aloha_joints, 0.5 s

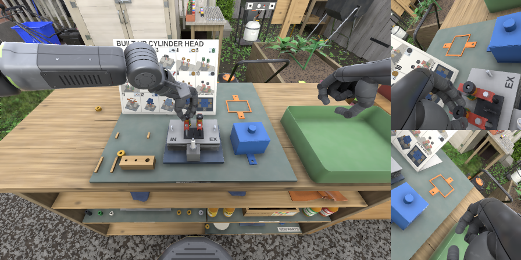R joints 145 80 -115 121 95 -76 27, 369 -326 248, 0 -1 -100, 97 26 0, 9, tips 17 29 107, 18 64 108, 6 44 74, -10 40 66, -21 39 59. L joints 114 32 -107 106 85 -49 37, 462 27 146, 0 0 -100, -75 66 0, 13, tips 15 -31 124, 24 -59 126, 6 -60 125, -10 -42 56, -21 -41 51. Torso joints 273. Base. Head 0 45. Camera 71 -2 496, 68 0 -73, 0 -100 0
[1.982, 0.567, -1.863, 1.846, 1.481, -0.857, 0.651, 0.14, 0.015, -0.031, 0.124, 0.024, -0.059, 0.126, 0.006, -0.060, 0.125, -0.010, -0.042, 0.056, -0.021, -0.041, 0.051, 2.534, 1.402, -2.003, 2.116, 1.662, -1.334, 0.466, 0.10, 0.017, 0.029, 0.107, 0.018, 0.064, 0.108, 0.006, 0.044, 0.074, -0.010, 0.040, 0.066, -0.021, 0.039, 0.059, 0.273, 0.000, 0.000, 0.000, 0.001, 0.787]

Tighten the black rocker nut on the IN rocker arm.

[1.767, 0.535, -1.633, 1.516, 2.087, -1.067, -0.657, 0.00, 0.016, -0.047, 0.119, 0.022, -0.051, 0.123, 0.006, -0.054, 0.122, -0.010, -0.043, 0.056, -0.021, -0.042, 0.051, 2.535, 1.402, -2.003, 2.115, 1.662, -1.335, 0.466, 0.10, 0.017, 0.029, 0.107, 0.018, 0.064, 0.108, 0.006, 0.043, 0.073, -0.010, 0.040, 0.066, -0.021, 0.039, 0.059, 0.273, 0.000, 0.000, 0.000, 0.001, 0.787]
